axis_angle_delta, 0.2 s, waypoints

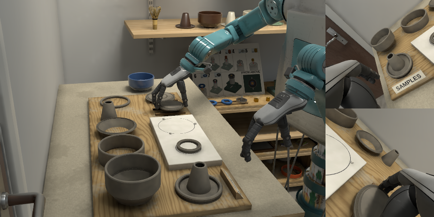R 398 -380 46, 1 0 -100, 98 -20 1, 90, tips 15 -5 125, 21 100 126, 4 100 125. L 397 152 138, -5 0 -100, -100 0 5, 96, tips 15 12 123, 21 -106 124, 4 -106 125. Camera 917 758 555, -36 -85 -39, -92 39 1

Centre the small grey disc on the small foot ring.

right position: 1.4 5.2 2.3; rotation: -0.15 0.61 0.78 0.4; gripper: 7.6; thumb: 0.0 0.7 0.1; index: 0.0 -0.5 0.1; middle: 0.0 -0.1 0.0
left position: 0.0 0.0 0.0; rotation: 0.25 -0.97 -0.04 0.4
